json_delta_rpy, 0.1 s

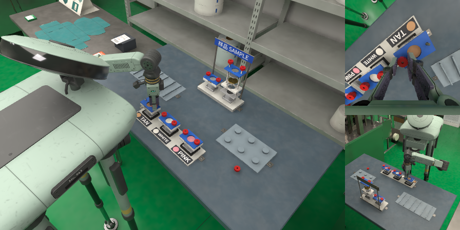R 497 12 99, 0 0 -100, 75 66 0, 24. Base. Camera -110 -538 899, 55 40 -73, 59 -81 0

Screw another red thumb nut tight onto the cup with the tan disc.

{"arm": {"position": {"x": 0.3, "y": -0.4, "z": -0.1}, "rotation": {"roll": 0.0, "pitch": 0.0, "yaw": 10.4}, "grip": 0.28}}
